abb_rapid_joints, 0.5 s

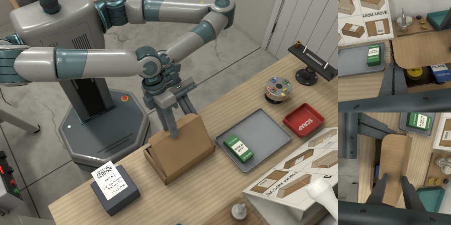R joints 126 -5 -112 76 -69 71 -18, 660 137 166, 37 2 -93, 93 5 37, 37. L joints 94 53 -92 135 -145 85 87, 657 250 88, 85 5 -53, 5 -100 -1, 2. Torso joints 557. Base. Camera 1053 -74 983, -47 25 -85, 52 85 -4
T_ROB_R: MoveAbsJ [126.4,-4.9,-112.3,76.1,-69.1,70.6,-18.2], vmax, fine, tool0;
T_ROB_R: g_MoveTo 37.1;
T_ROB_L: MoveAbsJ [94.2,53.3,-92.2,134.5,-145.3,84.7,87.3], vmax, fine, tool0;
T_ROB_L: g_MoveTo 1.9;
Set_torso [557.2];
Set_base [0.0,0.0,0.0];

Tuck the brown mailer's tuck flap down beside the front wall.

T_ROB_R: MoveAbsJ [126.0,-5.0,-112.6,75.9,-69.5,70.1,-18.0], vmax, fine, tool0;
T_ROB_R: g_MoveTo 36.8;
T_ROB_L: MoveAbsJ [94.2,53.3,-92.1,134.3,-145.0,84.7,87.5], vmax, fine, tool0;
T_ROB_L: g_MoveTo 0.0;
Set_base [-0.1,0.1,0.0];
